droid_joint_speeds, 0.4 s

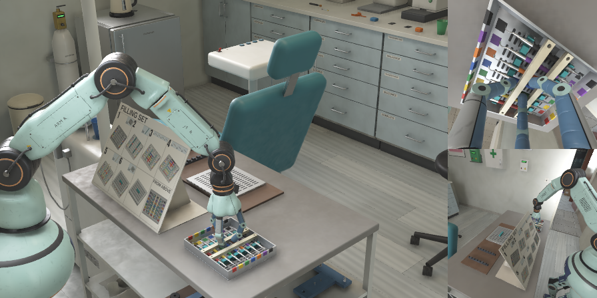R joints 38 42 93 -1 40 53, 414 -358 36, -3 -7 -100, 0 -100 7, 26, tips 0 -20 146, 18 10 147, -18 11 147. Torso joints 305. Base. Camera -466 -1467 1015, 56 70 -44, 77 -63 -3

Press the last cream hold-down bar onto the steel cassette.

[0.02, -0.06, 0.04, 0.22, 0.05, -0.19, 0.82, 0.000, 0.002, 0.000, 0.000, 0.000, 0.000, 0.000, 0.000, 0.000, 0.000, 0.000, 0.000, 0.000]
